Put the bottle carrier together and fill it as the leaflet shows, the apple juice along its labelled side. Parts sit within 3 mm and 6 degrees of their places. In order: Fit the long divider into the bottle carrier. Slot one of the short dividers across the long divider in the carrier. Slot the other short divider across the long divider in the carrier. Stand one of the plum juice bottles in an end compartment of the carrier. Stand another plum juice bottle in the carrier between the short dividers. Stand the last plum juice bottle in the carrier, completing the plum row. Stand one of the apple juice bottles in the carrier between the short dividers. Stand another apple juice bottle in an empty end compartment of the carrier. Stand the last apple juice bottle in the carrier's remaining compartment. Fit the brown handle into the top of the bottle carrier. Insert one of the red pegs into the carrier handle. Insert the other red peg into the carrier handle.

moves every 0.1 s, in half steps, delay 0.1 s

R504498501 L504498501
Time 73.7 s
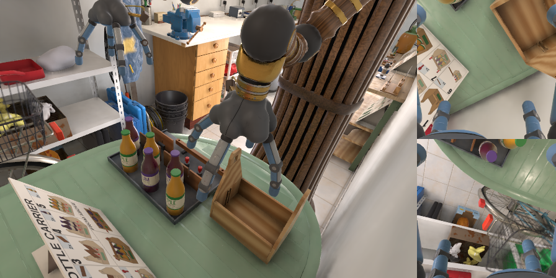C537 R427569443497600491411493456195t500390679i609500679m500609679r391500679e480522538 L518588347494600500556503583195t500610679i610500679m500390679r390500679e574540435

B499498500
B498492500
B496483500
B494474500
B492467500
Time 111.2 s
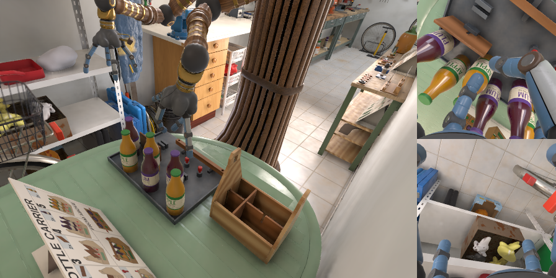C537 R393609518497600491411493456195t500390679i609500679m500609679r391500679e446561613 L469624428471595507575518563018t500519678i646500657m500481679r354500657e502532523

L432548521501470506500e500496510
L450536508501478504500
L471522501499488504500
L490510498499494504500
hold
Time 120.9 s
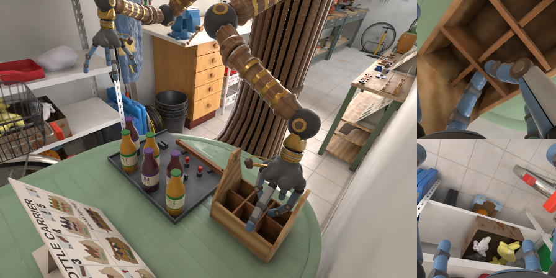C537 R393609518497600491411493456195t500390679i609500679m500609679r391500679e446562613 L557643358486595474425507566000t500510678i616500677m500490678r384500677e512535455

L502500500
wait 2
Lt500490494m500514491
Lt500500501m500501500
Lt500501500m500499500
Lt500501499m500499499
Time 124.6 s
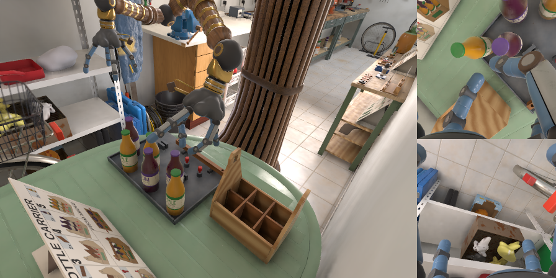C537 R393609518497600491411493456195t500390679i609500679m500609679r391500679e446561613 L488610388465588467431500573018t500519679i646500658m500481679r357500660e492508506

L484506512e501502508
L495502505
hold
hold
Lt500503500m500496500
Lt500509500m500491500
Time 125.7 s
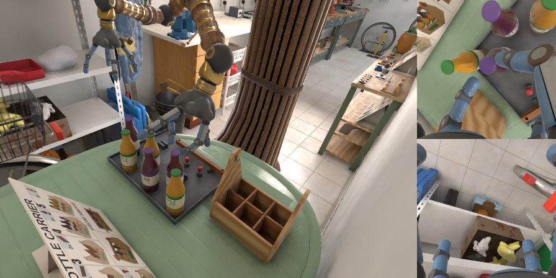C537 R393609518497600491411493456195t500390679i609500679m500609679r391500679e446562613 L484612391464587466432500573041t500531679i646500658m500470678r357500660e492508508

L501506496500500502500
L499514494
L497522493
L497526493
L501524496
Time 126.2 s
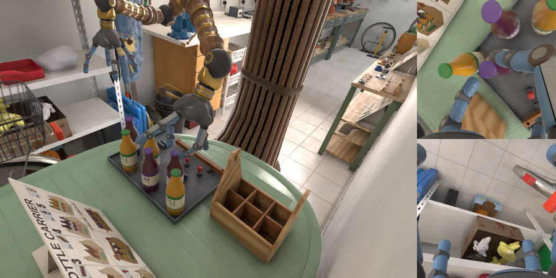C537 R393609518497600491411493456195t500390679i609500679m500609679r391500679e446562613 L483617389463587466432500573041t500531679i646500658m500470679r357500660e493511506

L502522498
L504520499
L504514501
L502506500500500502500
L502502500
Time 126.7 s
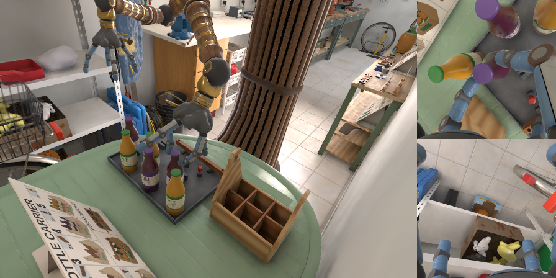C537 R393609518497600491411493456195t500390679i609500679m500609679r391500679e446562613 L483622389463586466432500573041t500531679i646500658m500470679r357500660e494515505

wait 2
Lt500498500m500502500r497500497
Lt500492500m500508500
Lt500489500m500511500
Lt500488500m500512500r497500497
Lt500498499m500504498
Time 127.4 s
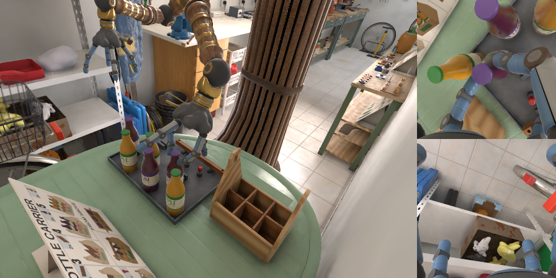C537 R393609518497600491411493456195t500390679i609500679m500609679r391500679e446562613 L483622389463586466432499573026t500523679i646500658m500477679r357500661e494515505

Lt500492494i496500504m500514491r499500499
Lt500484489i493500506m500525483r503500502
Lt500480487i492500506m500529481r506500505
L502496500i492500506m501527482r507500505
L502492500t500480488i492500506m502528483r505500504
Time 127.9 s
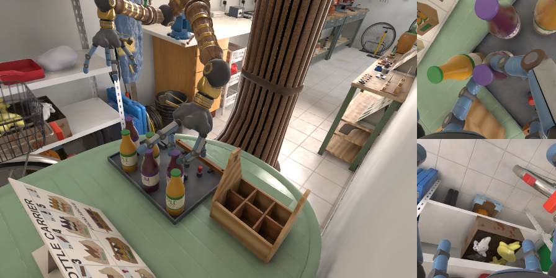C537 R393609518497600491411493456195t500390679i609500679m500609679r391500679e446562613 L483622389463586466432499573022t500521678i638500664m498480677r365500667e494515505

L504484501i492500505r504500503
L510472500500498500500i492500505r506500504
L516462499500496500500i492500505r503500502
L531446495500490500500i492500505m504528482e492462499
L544434491500484500500i491500505r501500501e490450496
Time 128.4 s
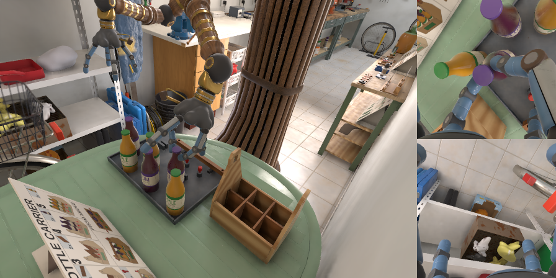C537 R393609518497600491411493456195t500390679i609500679m500609679r391500679e446562613 L485616389464586465430499572022t500521678i627500672m498480678r371500671e493510506

L553426485500480500500e489442490
L559422475500476500500e490440484
L555420461500472500500i496500501r499500499e492436472
L549422447500470500500e494434463
L547430437500470498500i497500501r499500499e498440449
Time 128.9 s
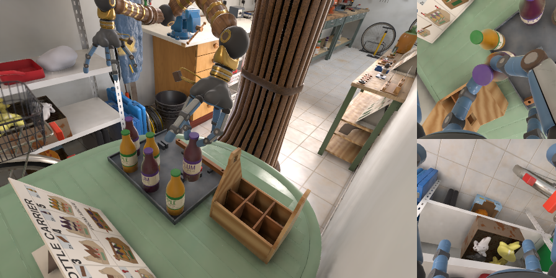C537 R393609518497600491411493456195t500390679i609500679m500609679r391500679e446561613 L499595381472586458416499554022t500521678i617500676m499480678r372500672e490493501

L548436429500468498500r503500502e499442445
Re497500495 L553444428498466500500e504452442
L562454433500466500500e508462439
Re495500495 L573464441500468500500e508472440
L584476449498468500500r500500499e509484445
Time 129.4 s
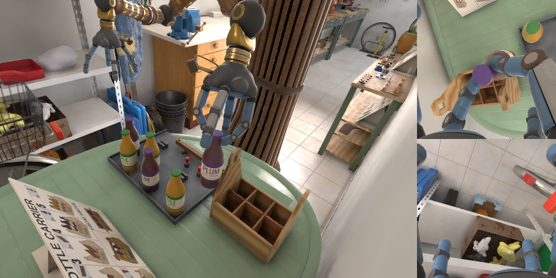C537 R393609518497600491411493456195t500390679i609500679m500609679r391500679e446562613 L514581362486587452403499526022t500521678i615500677m499480678r374500673e492481485

L592492459498466498500e511496445
L595510467500464498500r501500500e511508449
L588520472500464500500r505500503e510512451
L577530474498464500500r507500503e512514451
L565540476498464500500e514522454
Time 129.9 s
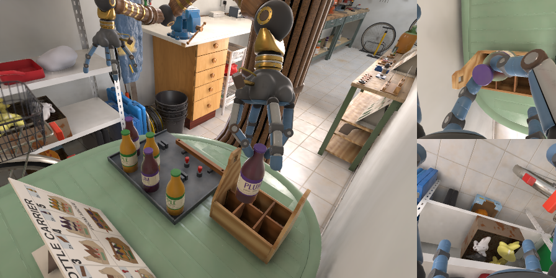C537 R393609518497600491411493456195t500390679i609500679m500609679r391500679e446561613 L539583351503587450400500492022t500521678i615500677m499480678r378500674e495481471

L550542480500464500500e513520458
L535540484500466498500m504527482r503500501e512514464
L527538484498470498500e512518467
L520534489500474500500
L513524492500480500500
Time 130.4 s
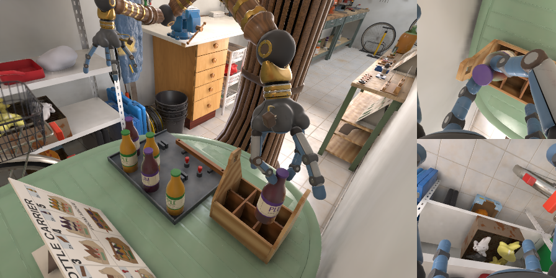C537 R393609518497600491411493456195t500390679i609500679m500609679r391500679e446561613 L550595345520586454408500461022t500521678i615500677m499480677r384500677e498486461

L507516497500488500500
L504506499500494500500
hold
hold
hold
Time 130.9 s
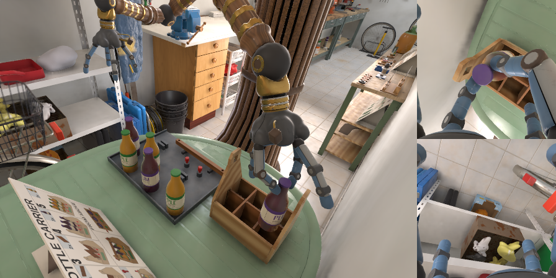C537 R393609518497600491411493456195t500390679i609500679m500609679r391500679e446561613 L551599344524587456412500453022t500521678i615500677m500480677r384500677e498488459

L504500501
L507504497
L509510495
L509514493
L509518495498500502500
